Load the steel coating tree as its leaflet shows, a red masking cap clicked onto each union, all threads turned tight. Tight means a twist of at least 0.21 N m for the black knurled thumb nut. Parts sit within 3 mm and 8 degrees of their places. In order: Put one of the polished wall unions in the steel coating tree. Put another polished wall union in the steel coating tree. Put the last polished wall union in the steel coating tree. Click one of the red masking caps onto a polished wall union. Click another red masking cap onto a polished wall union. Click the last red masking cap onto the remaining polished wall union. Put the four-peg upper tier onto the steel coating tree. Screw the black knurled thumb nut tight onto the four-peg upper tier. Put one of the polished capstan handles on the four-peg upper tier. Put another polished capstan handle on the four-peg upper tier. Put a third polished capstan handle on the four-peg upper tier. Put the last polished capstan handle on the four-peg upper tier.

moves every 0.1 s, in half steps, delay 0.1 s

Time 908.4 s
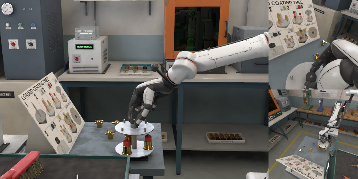C515 R495608546460589478451500587012t522542677i522589678m509562603r486557591l470556582e642535523

R503498497500534500500i504472490m500500495r500500496l501501496
R503500497500534500500t504529490r500501496
R503500497500534500500t506529490m500500496r500501496l500501497
R503500497499536498500i504471489m500500496r500501496l500501497
R501500498499536498500
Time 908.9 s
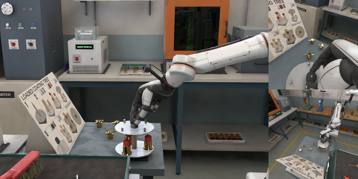C515 R495608546455589489477500597010t518544676i523590678m509562596r486558585l470557577e638535523

R501500498502534499500t508528491m500501496r499501497l500501497
R501500496502534499500
R501500496499536498500t509529491m500501497r499502498l500501498
R499500496499536498500
R499500496500534500500
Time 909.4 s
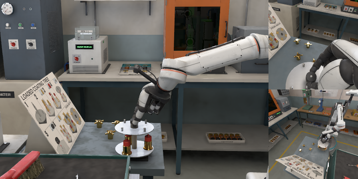C515 R496608546454589505510500599011t517544676i522590678m509563590r486559580l469559573e627536522

R501500498500524500500t511528491m500501499r500502499
hold
Rt513528491
hold
Rt511524493i503475492
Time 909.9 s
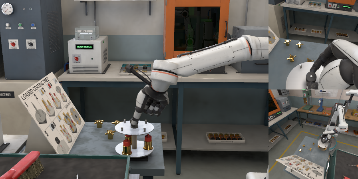C515 R496608546455589512526500597011t516544676i522590678m509564589r486561579l469559572e620537521

Rt504510498i501490497
R496498501t498500500i501500500
Rt498499500i500501500
R499496502t500498500i501501500
Rt501498500i500501500
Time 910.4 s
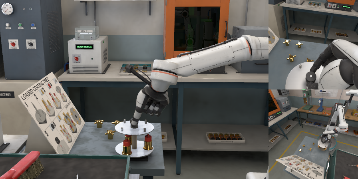C515 R496608546456589512527500596014t515543676i522592679m509564589r486561579l469559572e620537521

R501494502t501496500i500504500m500500501r500500501l500500501
R502498499t503491500i499509499m500500503r500499502l500499502
R504504499t504492500i500507499m500497510r500497508l501497508
Rm500498512r500498505l501498505
Rt502499500m500499510r500496506l501498507
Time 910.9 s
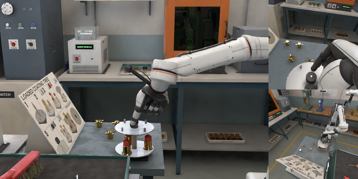C515 R496608546456589512527500596026t519534676i521600678m509563593r486559583l469558575e620537521

Rm499501507r500497505l501499506
Rt501500501m499500503
R501500502m500500502r500500503
Ri499499500m500500501r500501502
Rt500504500i499497501r500502503
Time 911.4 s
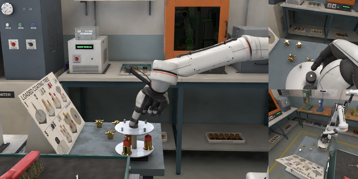C515 R496608546456589512527500596027t521532677i522601678m509561604r486556591l470555584e620537521

R503498503t500506500
Rt501506500i500495500
Rt500505500i500493500
Rt500505500i500493500
Rt500505500i500494500
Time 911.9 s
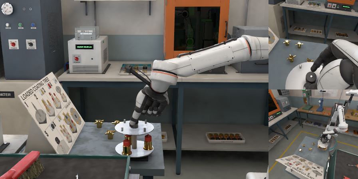C515 R496608546456589512527500596018t521539677i522596678m509561605r486557594l470556584e620537521

Rt500500499i500493500
Ri500493499
Rt501510497i501491497r500500499
Rt502522495i503481494m500500496r500500496l500501497
R502498499500506500500t503532490i505472489l501500496
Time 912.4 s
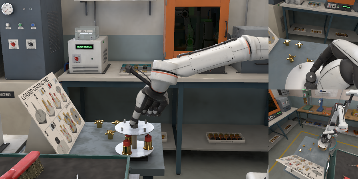C515 R496608546456589512527500596014t521540676i522589679m509562605r486557594l470556584e620537521

R502498499500518500500t503531490i505471489m500500495r500500496l501501496
R499498498500530500500m500500495r500500496l501501496
R499498498500534500500r500500496
R499498498500536500500m500500496r500501496l500501497
R501498498500536500500t507530490m500500496r500501496l500501497
